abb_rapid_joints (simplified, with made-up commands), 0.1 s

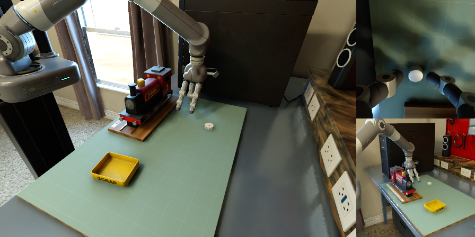R joints -44 54 -7 71 -11 66 100, 581 441 40, 0 0 -100, 16 -99 0, 37, tips 0 -32 176, 30 122 159, 0 28 178, -30 123 159. Torso joints 773. Base. Camera 938 -273 456, -44 71 -55, 84 54 2
MoveAbsJ [-44.1,53.9,-6.6,70.6,-11.4,65.5,99.5], v10, fine, tool0;
g_MoveTo 36.6;
Set_thumb [0.0,-31.9,175.8];
Set_index [30.3,121.8,159.5];
Set_middle [0.0,28.0,178.0];
Set_ring [-30.3,122.5,158.9];
Set_torso [773.0];
Set_base [0.0,0.0,0.0];

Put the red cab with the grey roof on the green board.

MoveAbsJ [-43.4,52.4,-5.5,70.3,-13.4,67.4,99.7], v100, fine, tool0;
g_MoveTo 35.6;
Set_thumb [0.0,-30.4,175.8];
Set_index [30.3,124.3,157.4];
Set_middle [0.0,27.4,177.9];
Set_ring [-30.3,124.5,157.3];
Set_torso [772.0];
Set_base [0.1,0.0,0.0];
